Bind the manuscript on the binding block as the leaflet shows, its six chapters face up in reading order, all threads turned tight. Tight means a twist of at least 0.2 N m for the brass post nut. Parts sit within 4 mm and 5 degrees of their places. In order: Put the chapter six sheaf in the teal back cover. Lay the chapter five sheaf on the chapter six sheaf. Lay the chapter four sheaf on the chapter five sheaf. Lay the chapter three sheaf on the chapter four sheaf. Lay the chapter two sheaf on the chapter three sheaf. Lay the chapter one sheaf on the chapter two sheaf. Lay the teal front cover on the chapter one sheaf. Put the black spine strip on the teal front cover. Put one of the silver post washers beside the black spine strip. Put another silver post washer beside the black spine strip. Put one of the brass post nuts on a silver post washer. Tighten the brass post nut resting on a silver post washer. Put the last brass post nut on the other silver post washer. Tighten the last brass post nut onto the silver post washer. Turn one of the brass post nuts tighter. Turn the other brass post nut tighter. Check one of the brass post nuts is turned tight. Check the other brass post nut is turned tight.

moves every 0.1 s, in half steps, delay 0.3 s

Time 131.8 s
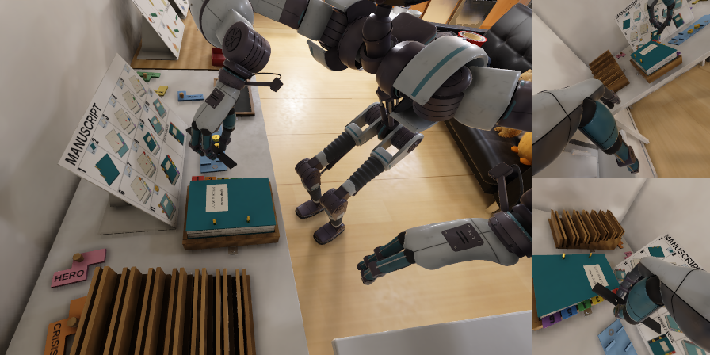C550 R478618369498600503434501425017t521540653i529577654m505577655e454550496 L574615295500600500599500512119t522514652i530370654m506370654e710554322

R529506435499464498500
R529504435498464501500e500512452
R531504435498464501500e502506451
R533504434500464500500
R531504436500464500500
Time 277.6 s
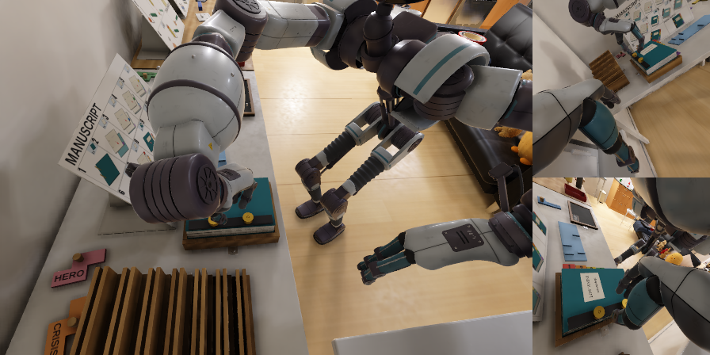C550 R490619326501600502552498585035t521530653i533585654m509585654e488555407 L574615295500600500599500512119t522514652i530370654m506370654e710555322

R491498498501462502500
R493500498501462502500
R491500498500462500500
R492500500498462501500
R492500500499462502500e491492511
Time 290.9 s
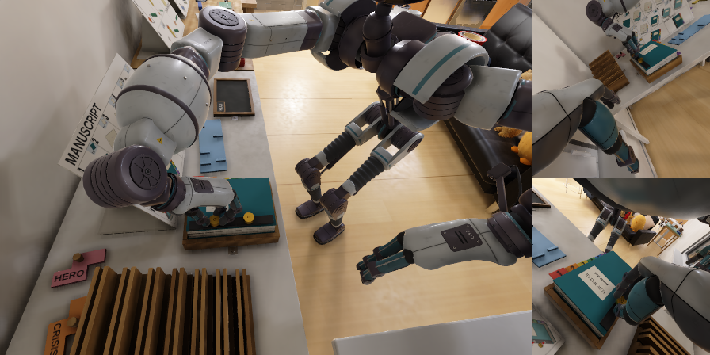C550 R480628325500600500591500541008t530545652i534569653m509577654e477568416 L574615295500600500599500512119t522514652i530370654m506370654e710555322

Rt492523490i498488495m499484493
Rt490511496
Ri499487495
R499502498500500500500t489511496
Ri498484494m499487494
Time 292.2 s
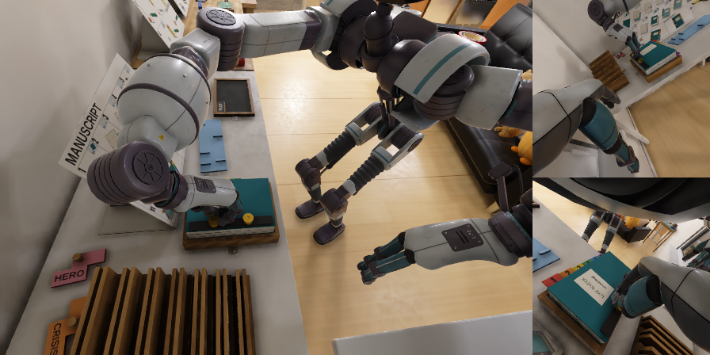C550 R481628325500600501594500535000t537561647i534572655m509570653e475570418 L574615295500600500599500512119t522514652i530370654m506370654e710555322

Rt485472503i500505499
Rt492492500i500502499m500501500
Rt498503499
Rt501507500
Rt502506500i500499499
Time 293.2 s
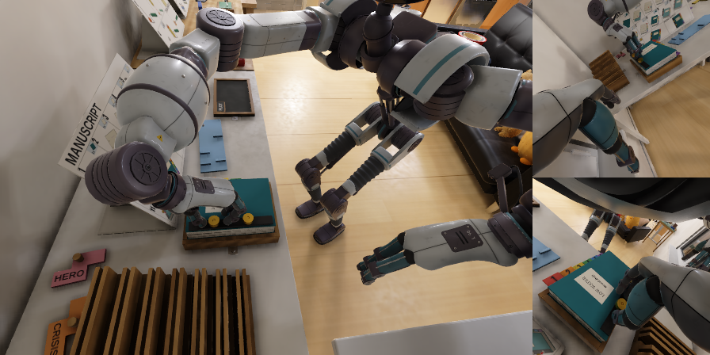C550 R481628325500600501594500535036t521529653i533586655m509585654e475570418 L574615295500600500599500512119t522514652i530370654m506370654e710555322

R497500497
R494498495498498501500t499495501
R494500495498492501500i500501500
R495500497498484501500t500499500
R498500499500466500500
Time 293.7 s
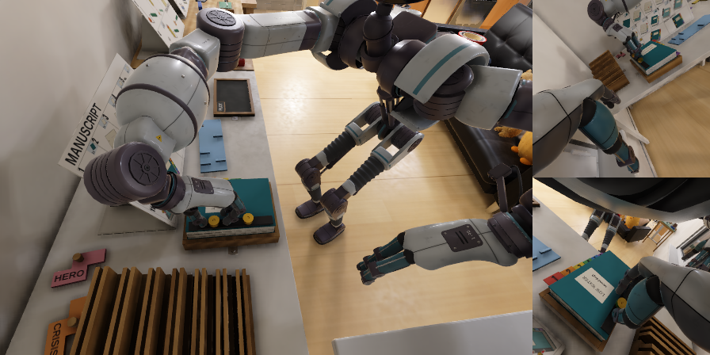C550 R480628324500600500594500535034t522531653i533586655m509586654e475570418 L574615295500600500599500512119t522514652i530370654m506370654e710555322

R499500498500448500500
R503500497501434502500e543488450
R501498498501424502500e552454451
R499498498503416503500e561432453
R499496498503408503500e554434465
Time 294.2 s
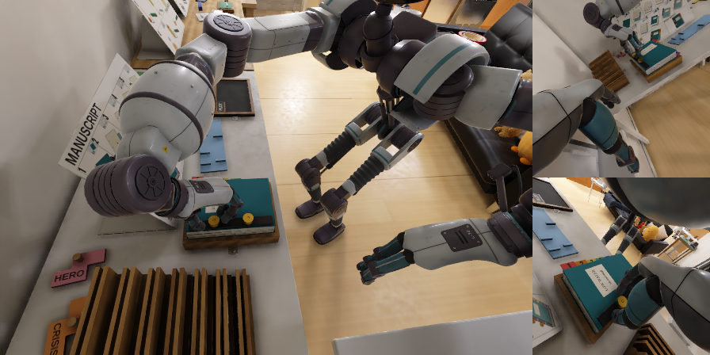C550 R479628324501600498579500562035t522530653i533586655m509586654e480570412 L574615295500600500599500512119t522514652i530370654m506370654e710555322

R501496498501402504500
R500502500501398502500e497474509
R500500500501404502500e476492524
R500500500501420504500e468508526
R501500498501442504500e475512520
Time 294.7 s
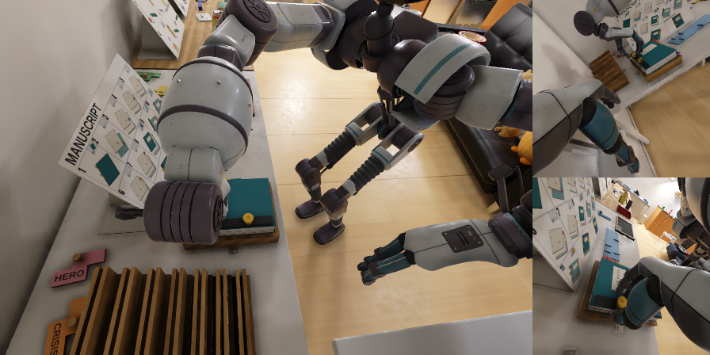C550 R480628323501600499507501600035t522530653i533586655m509586654e492556403 L574616295500600500599500512119t522514652i530370654m506370654e710555322

R501500498501470502500
R502500499
hold
hold
R500500500502502501500
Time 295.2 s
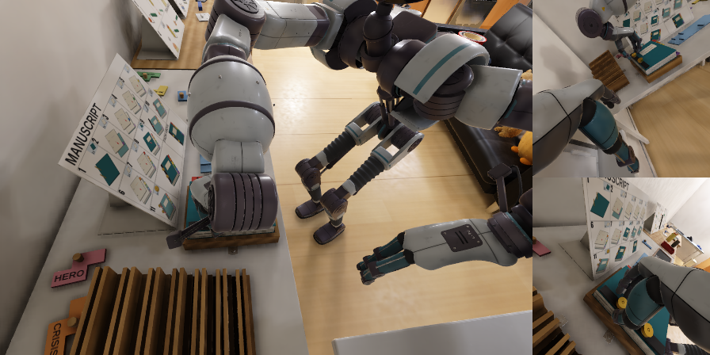C550 R480628323500600500454500589035t522530653i533586655m509586654e486557409 L574615295500600500599500512119t522514652i530370654m506370654e710555322

R502500499e510494491
R504502499505502503500e514490492
R504500499505502503500e517488487
R504500499505504503500e519488486
R502502501505504503500
R502502501505502503500e514494490
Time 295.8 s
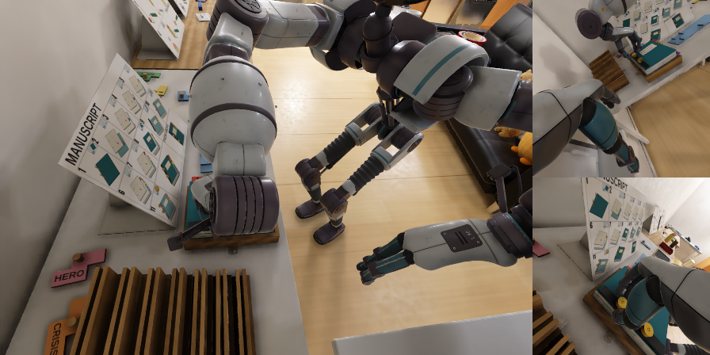C550 R480629323499600502456498590035t522530653i533586655m509586654e488556407 L574616295500600500599500512119t522514652i530370654m506370654e710555322

R502500499504502501500e516490489
Re512490492
hold
hold
hold
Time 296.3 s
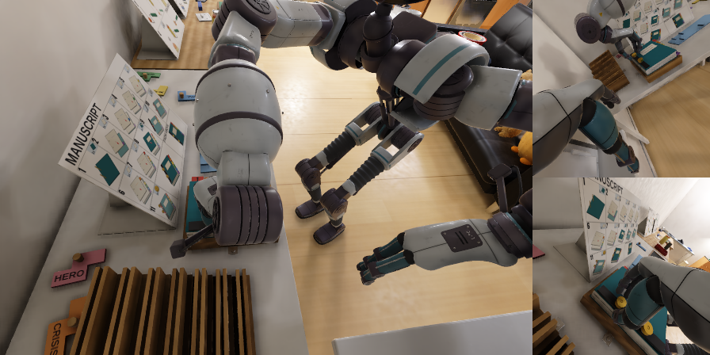C550 R481629323497600506458493591035t522530653i533586655m509586654e492553404 L574615295500600500599500512119t522514652i530370654m506370654e710555322

Rt500501500i500498500m500499500
Rt500504500i500495500m500495500
hold
Rt500504500i500495500m500495500
Rt500503500i500495500m500495500
Rt499503500i500495500m500495500
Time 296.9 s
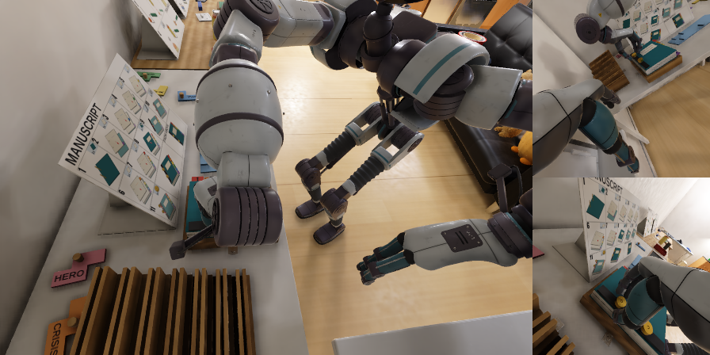C550 R481629323497600507458493591033t522531653i533584655m509585654e493553404 L574616295500600500599500512119t522514652i530370654m506370654e710555322

Rt499503500i500495500m500495500
Rt500504500i500499500m500495500
Rt500504500m500501500
Rt501505499i499496499m500497499
Rt502516495i499489497m500492496
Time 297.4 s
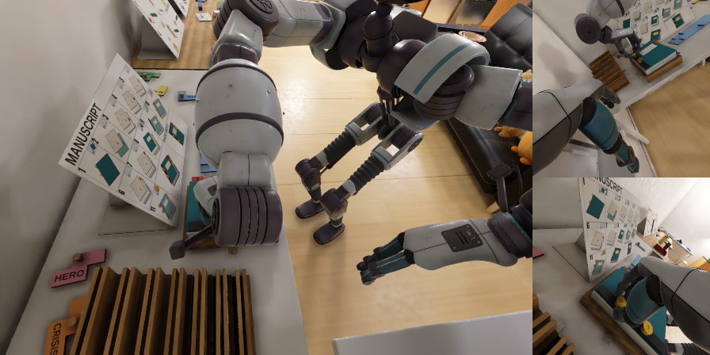C550 R481629323497600507459493591020t521537653i534577655m509577655e493552404 L574615295500600500599500512119t522514652i530370654m506370654e710555322

Rt502521493i498486496m499488495
Rt502521493
Rt502522493i498486496m499487495
Rt503525491i497485495m500486494
Rt504529489i497484494m500485493
Rt504530489i497484494
hold
R502498499501506502500
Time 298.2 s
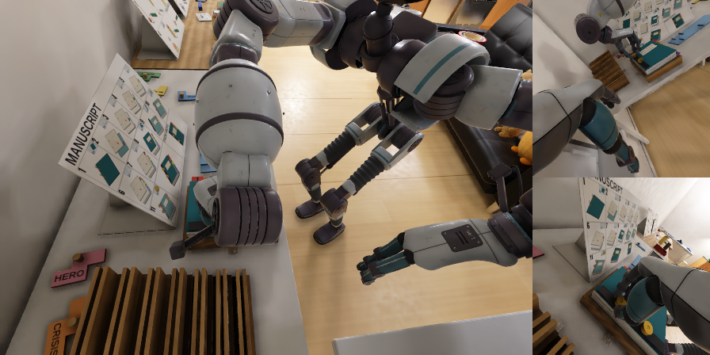C550 R481629323497600507458493591015t521540653i534574655m509575654e493553404 L574615295500600500599500512119t522514652i530370654m506370654e710555322

R499498498501514502500m498484493e512500490
R499500498500520500500e517494489
R500500500500522500500e517496487
R502500499500522500500e517498487
R502500499500524500500t507530488e519496486
R502500499500524500500e519496486
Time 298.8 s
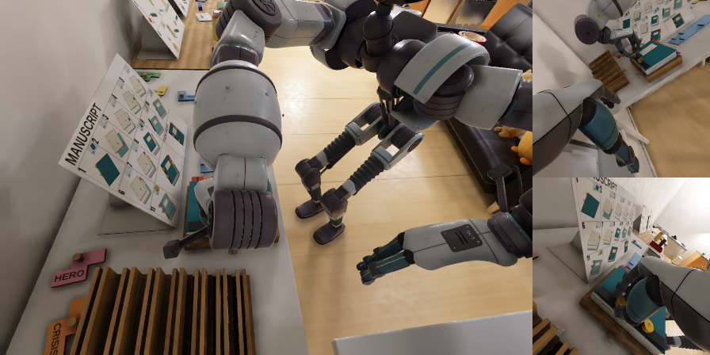C550 R480629323497600507466492594014t520540653i535573655m508575655e495552402 L574616295500600500599500512119t522514652i530370654m506370654e710555322

R502500499500524500500e516500489
R502500501500522500500e512500492
R500498500500522500500e515500487
R500498500500524500500e514502490
R501498502499524498500t509528489i495484493e512500490
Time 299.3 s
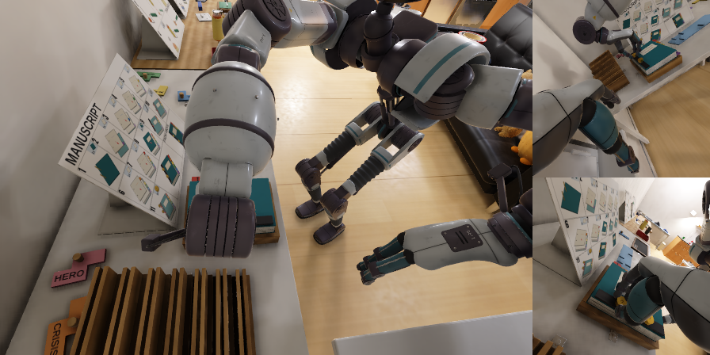C550 R481629323499600507489492599013t519541652i535573655m507574654e500551398 L574616295500600500599500512119t522514652i530370654m506370654e710555322

R501498502499522498500e512498492
R501498502500522500500e510500493
R500498500500522500500e510504491
R500498500500524500500e510504491
R502498499500524500500
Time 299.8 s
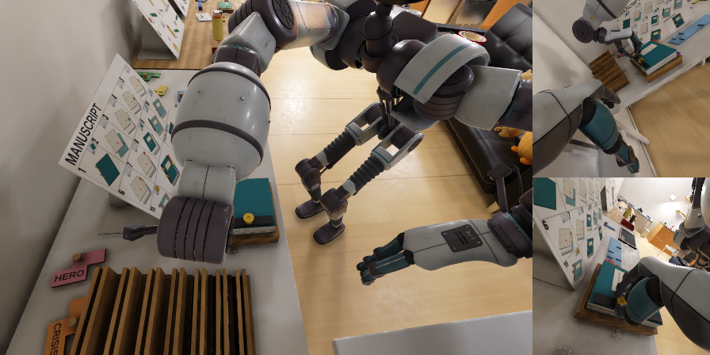C550 R480629323501600507510492599012t519541652i534572654m507574654e503552396 L574616295500600500599500512119t522514652i530370654m506370654e710555322

R502498499500524500500e505506494
R502498499500524500500t511528490i497486495m500483492
R502498499500522500500e503504497
R502500499500498500500e500500500
R502500499
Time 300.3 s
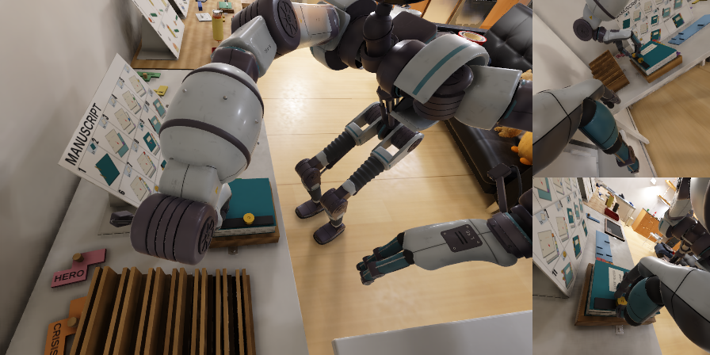C550 R480629323502600507529492596012t517541652i534572654m507575655e504553394 L574616295500600500599500512119t522514652i530370654m506370654e710555322

hold
Rt512529489m500482491
hold
hold
R502498499500512500500e506498498
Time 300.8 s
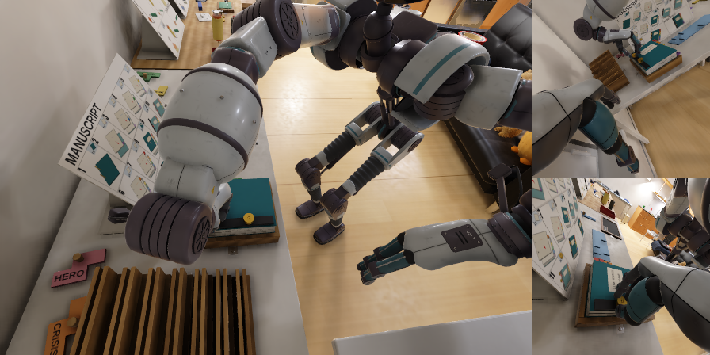C550 R480629323502600507531492595012t518541652i534572654m508576655e505553394 L574615295500600500599500512119t522514652i530370654m506370654e710555322

R504498501499522498500
R504498501499518498500t513529489
hold
R504498501500504500500
hold
R502498499500500500500t515529489
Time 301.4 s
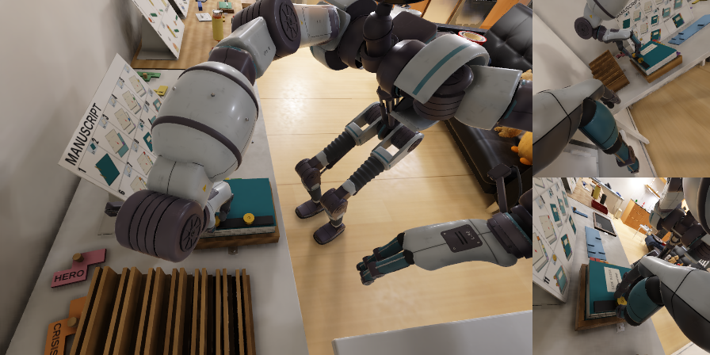C550 R480629323503600507540492591012t517541652i534571654m508576655e504553394 L574616295500600500599500512119t522514652i530370654m506370654e710555322

hold
hold
hold
R500500500500500500500t516529488i496486494m499481490
hold
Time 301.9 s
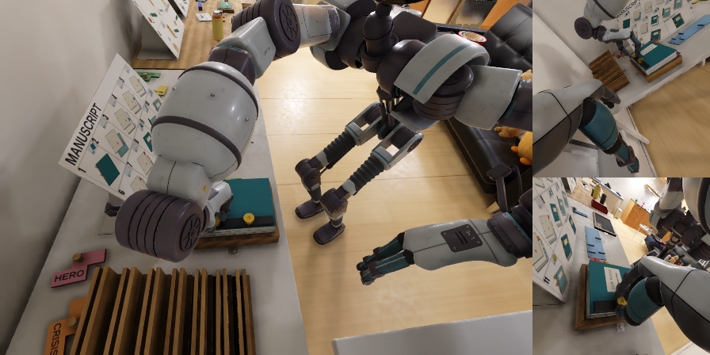C550 R480629323503600507539492592012t518541652i534571654m508576655e504553394 L574615295500600500599500512119t522514652i530370654m506370654e710555322

hold
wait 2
R500500500500500500500
hold
Rt517530488
hold
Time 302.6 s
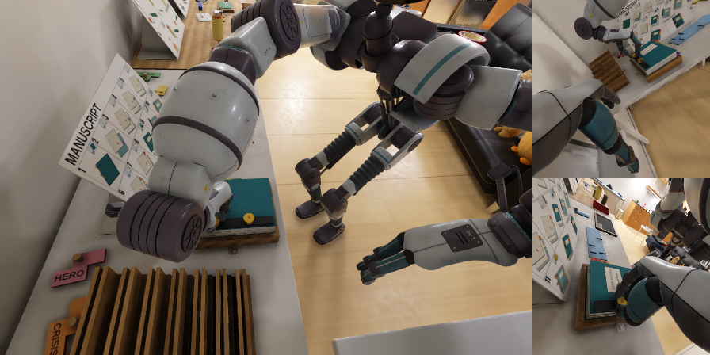C550 R480629323503600507538492592013t518541652i534571654m508576655e504553394 L574615295500600500599500512119t522514652i530370654m506370654e710555322

Rt511518495i498491497m500488495
Rt502503499i500498499m500498499
Rt499500500i500501500m500501500
Rt500499500
Ri499501500
Rt501499500i499501500m500500499
Rt501497500i500504500m500503500
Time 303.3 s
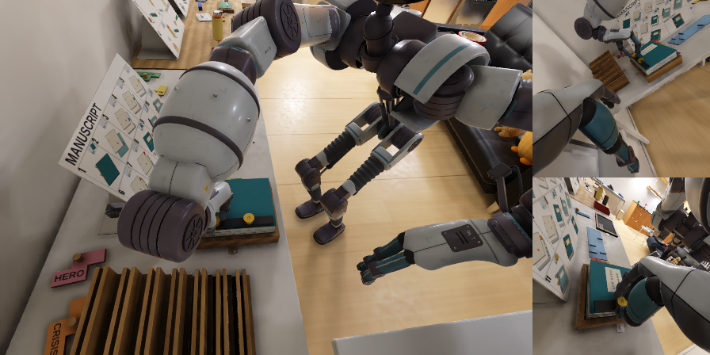C550 R480629323503600507537493592016t517539652i535573654m508578655e505553394 L574615295500600500599500512119t522514652i530370654m506370654e710555322

Rt503492500i500511500m500508499
Rt503491501i500513500m500509500
Rt502495501i499509500m501505500
Ri500502500m501501500
Rt501501500
Rm500499500
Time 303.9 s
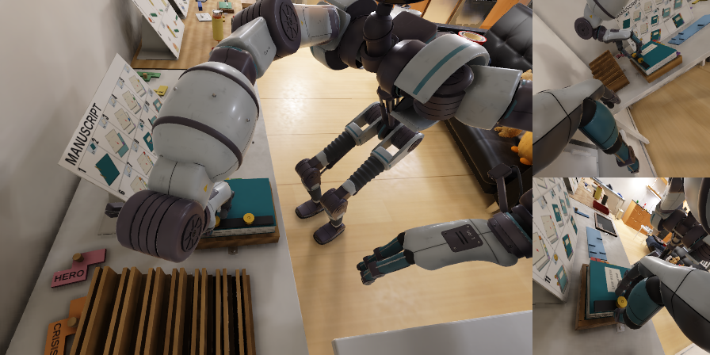C550 R480629323503600507538492592032t520532653i534583654m508585654e504553394 L574615295500600500599500512119t522514652i530370654m506370654e710555322

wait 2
R504482501500504500500e512482497
R509468502500502500500e518468497
R511470501500492500500e510472505
R515484502500482500500e498482507
R515492502500474500500e493482512
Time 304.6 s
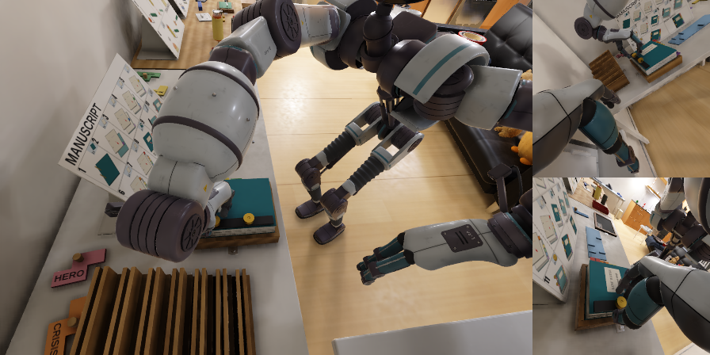C550 R480628323503600507539492592035t521531653i534585654m509586655e505552394 L574616295500600500599500512119t522514652i530370654m506370654e710555322

R518496503498468501500e492474515
R520500503498466501500e492476517
R523498501498466501500e491480517
R523498501498466501500e486484517
R522498504498466499500e482486516
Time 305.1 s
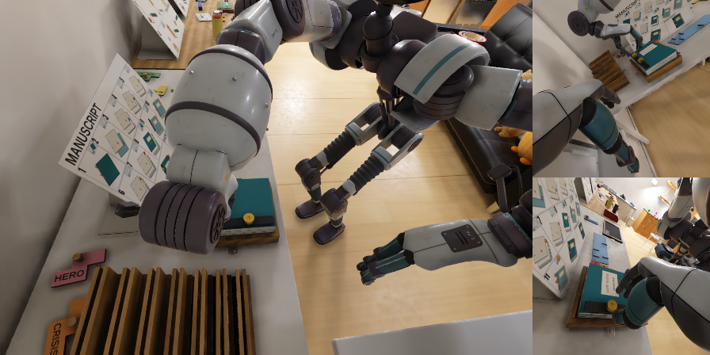C550 R485623324501600506519494598035t521531653i534585654m509586655e505544397 L574616295500600500599500512119t522514652i530370654m506370654e710555322

R522500504498466499500e480490518
R520502503498464499500e479494521
R521500502498464501500e478498519
R522500504498466501500e475502520
R522500504498466499500e474504518
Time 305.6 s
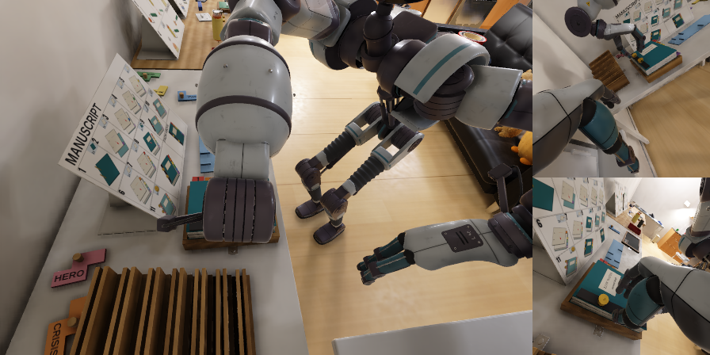C550 R490623325500600504490496599035t521531653i534585654m509586655e501541401 L574616295500600500599500512119t522514652i530370654m506370654e710555322

R522500504498466499500e474506518
R520500503498468499500e473516514
R520502503499470498500e474520516
R517502501499474498500e475524514
R513502502498478501500e476528509
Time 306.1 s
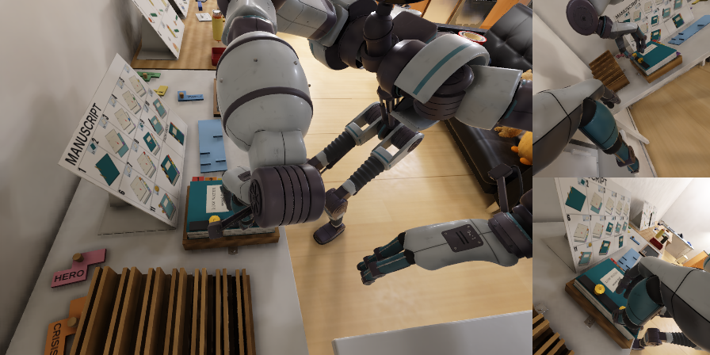C550 R497623326499600502455498589035t521531653i534585654m509586655e493542407 L574615295500600500599500512119t522514652i530370654m506370654e710555322

R509506503498482501500e479524508
R509508502499486498500e485520506
Re493510504
hold
hold
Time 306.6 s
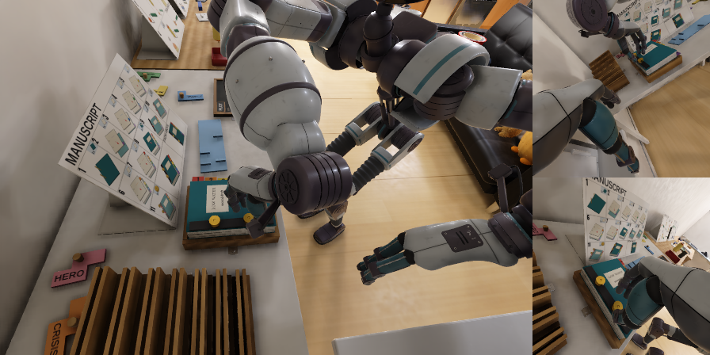C550 R500623326499600501437499578035t521531653i534585654m509586655e488547410 L574615295500600500599500512119t522514652i530370654m506370654e710555322

hold
hold
R502508499500498500500e494516500
R504518501e491526498
R502522501e491528498
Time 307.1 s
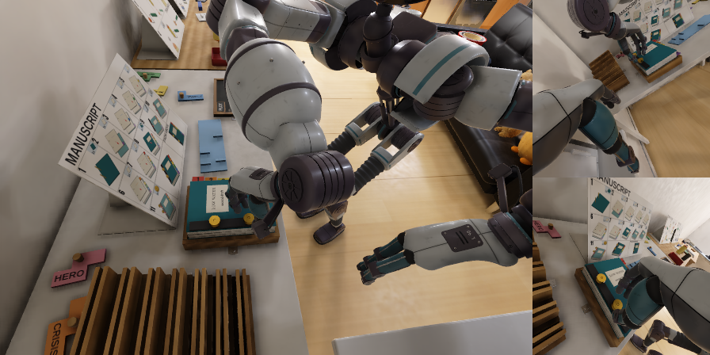C550 R501624326500600500435500576035t521531653i534585654m509586655e487548410 L574615295500600500599500512119t522514652i530370654m506370654e710555322

R500520500e491530498
R500510500e494520500
R500506500
R500500500
hold
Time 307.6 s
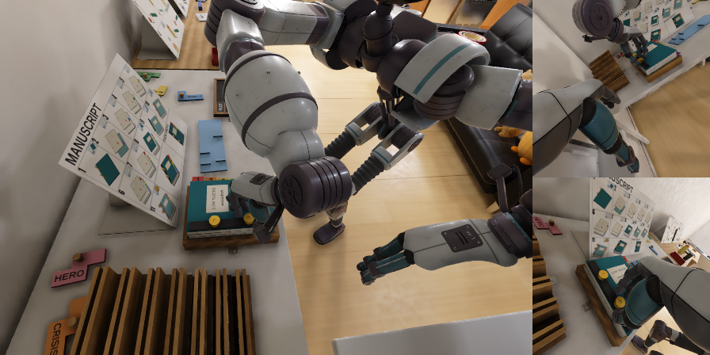C550 R501628326500600501434500576035t521531653i534585654m509586655e485555410 L574616295500600500599500512119t522514652i530370654m506370654e710555322

Rt500501500m500498500
Rt500504500i500496500m500495500
Rm500495500
Rt500504500m500495500
Rt500504500i500496500m500495500
Rm500495500
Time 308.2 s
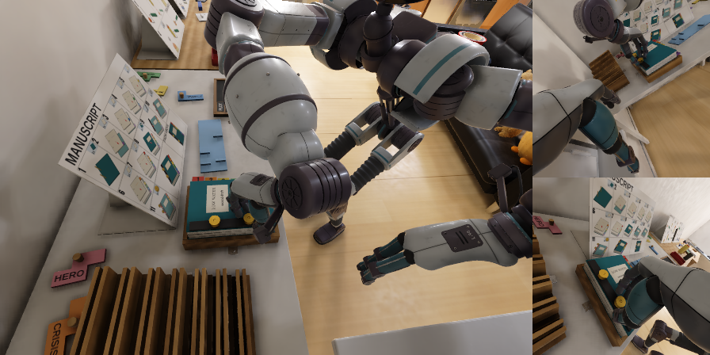C550 R501628326500600500434500576030t521533653i534583654m509582655e485555410 L574615295500600500599500512119t522514652i530370654m506370654e710555322

Rt500504500i500496500m500495500
Rt500504500i500496500m500499499
Rt500499500i500496500m500500499
Rt500505499i499499500m500496499
Rt501516495i498494498m499490497
Rt502523492i498490496m499487495
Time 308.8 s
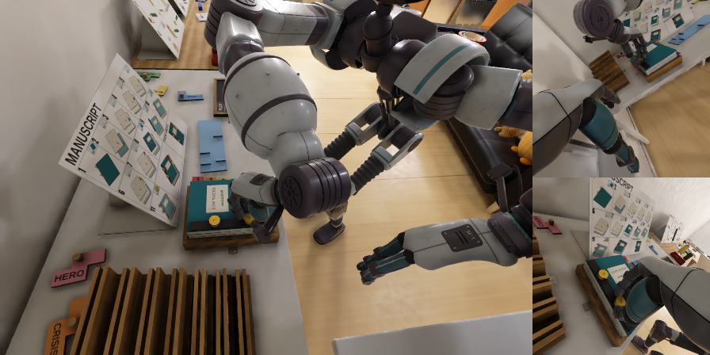C550 R501628326500600500434500576019t521538653i534577655m509577655e485555410 L574615295500600500599500512119t522514652i530370654m506370654e710555322

hold
Rt503524492i498489496m499487494
Rt504526491i498488496m499486494
Rt504529489i498486495m499484493
hold
hold
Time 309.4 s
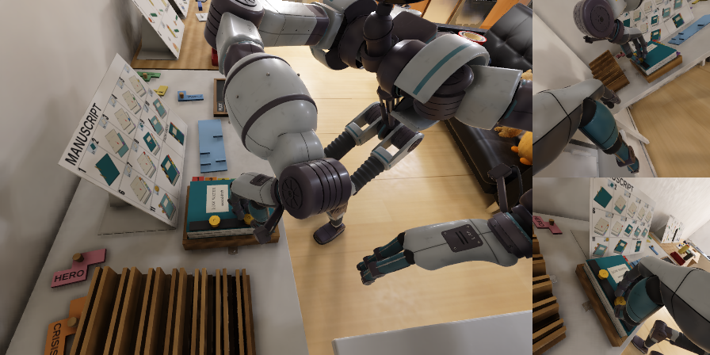C550 R501628326500600501434500575015t521540652i534577654m509575654e485555410 L574615295500600500599500512119t522514652i530370654m506370654e710555322

hold
R499498498
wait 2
R499498498500504500500
R499498498498510501500
R499498498498520501500e508494493
R499498498500530500500e516488489
R499498498500536500500e517490487
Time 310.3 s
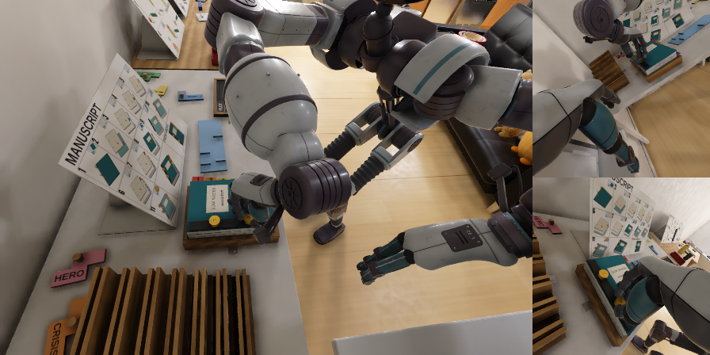C550 R501628326500600501435500576015t521541652i534576654m509575654e485555410 L574615295500600500599500512119t522514652i530370654m506370654e710555322

R499498498500538500500e517490487
R500498500500538500500
R500498500500538500500e512496490
R499498498500538500500
R500498500500538500500
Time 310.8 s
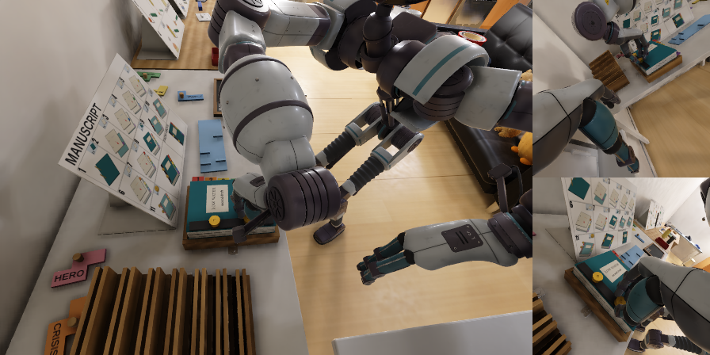C550 R501628326500600500457500590015t520541652i534576654m509575655e489554407 L574615295500600500599500512119t522514652i530370654m506370654e710555322

R500498500500538500500e501508498
R500500500500538500500t506529489i497486495
R500498500498534501500
R500498500498528501500
R500500500500524500500
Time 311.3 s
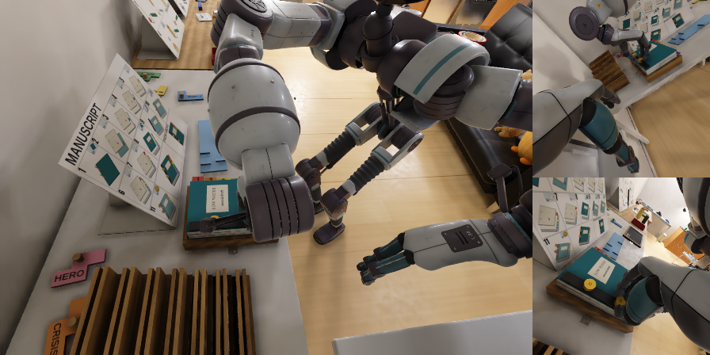C550 R501628326500600501491499600015t520541652i534576654m509575655e490555405 L574616295500600500599500512119t522514652i530370654m506370654e710555322

R500500500499524498500
R498498501499524498500e490516507
R498498501500522500500
R499500502500522500500e487526504
R501500502500524500500t509529489i497486495m499488494
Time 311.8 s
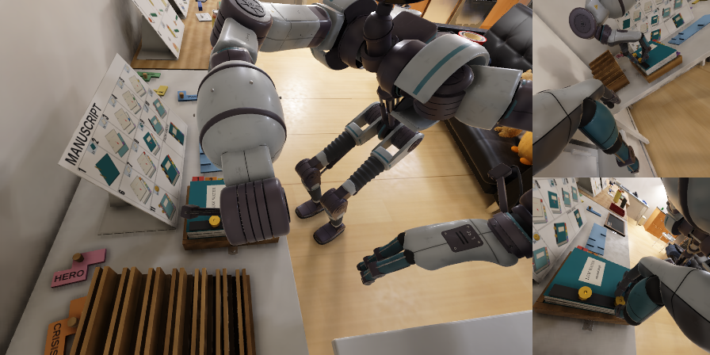C550 R501628326500600500520500598013t519541652i534576654m508573654e489558406 L574616295500600500599500512119t522514652i530370654m506370654e710555322

R498500501500524500500
R500500500500524500500
R501500502499524498500
R501500502498522499500e484512511
R501500502498522501500e483524511
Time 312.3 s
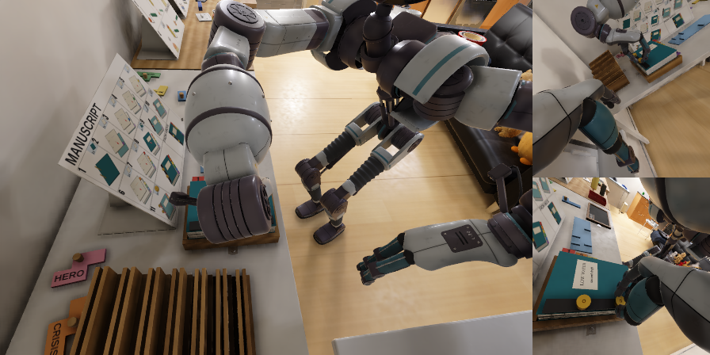C550 R501628326499600501538500593013t518541652i534575654m508573654e487562407 L574616295500600500599500512119t522514652i530370654m506370654e710555322

R501500502500524500500
R501500502499520498500t511529489
R502500499500514500500
R502500499500510500500
R502500499500508500500
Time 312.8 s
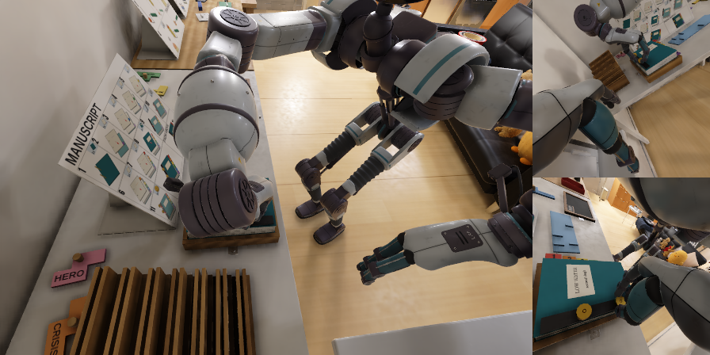C550 R501628326500600500556500583012t519541652i534575653m508573654e483566409 L574615295500600500599500512119t522514652i530370654m506370654e710555322

R502500501500508500500
R502500501500508500500
R502500499498512499500
R502500499498518499500
R502500501500518500500
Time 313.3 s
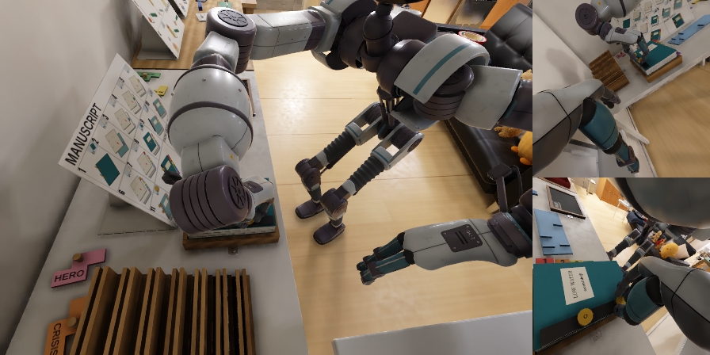C550 R501628326499600501564500577012t521541652i534574653m508573654e482566410 L574616295500600500599500512119t522514652i530370654m506370654e710555322

R502500499500514500500
R502500499500510500500
R502500501500508500500
R502500499499508498500
R502500499499508498500
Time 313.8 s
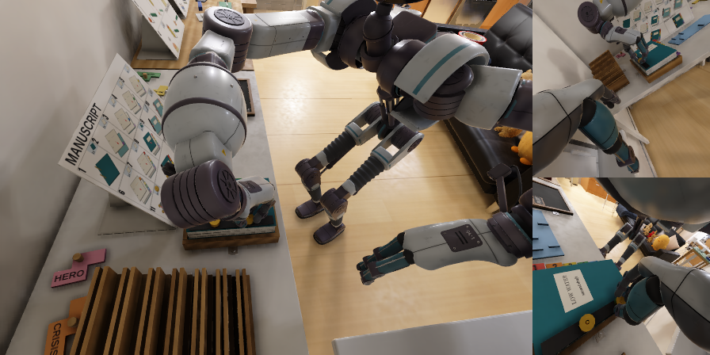C550 R500628326500600500573500568012t521541652i534575653m508573654e480567413 L574616295500600500599500512119t522514652i530370654m506370654e710555322

R502500501500512500500
R502500501498518501500
R502500499498522501500
R502500499500524500500
R502500499500524500500
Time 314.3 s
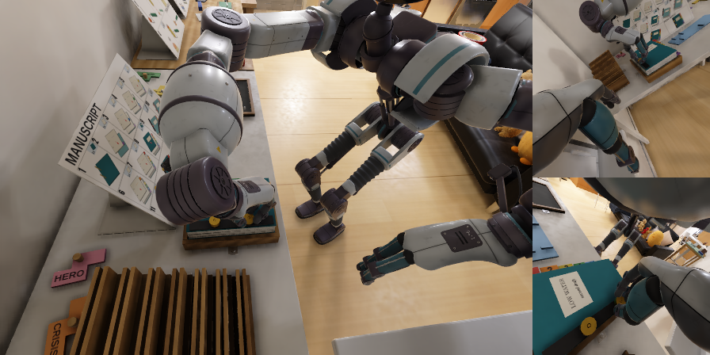C550 R500628326500600501578500563012t521541652i534575653m508573654e479567414 L574616295500600500599500512119t522514652i530370654m506370654e710555322

R502500499499524498500
R502500499498524499500
R502500499498524501500t506529489i496486495m500488495
R502500499500520500500
R502500499500514500500
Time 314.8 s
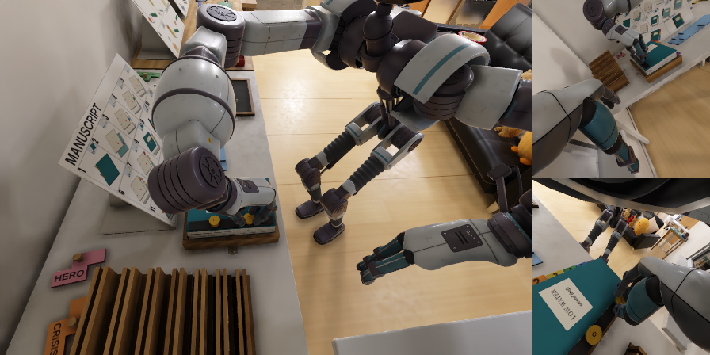C550 R500628326500600501589500545012t521541652i534575653m508573654e475567419 L574616295500600500599500512119t522514652i530370654m506370654e710555322

R504500499499512498500
R502500499499510498500
R502502499498508501500
R503502497498508501500
R503500497500510500500
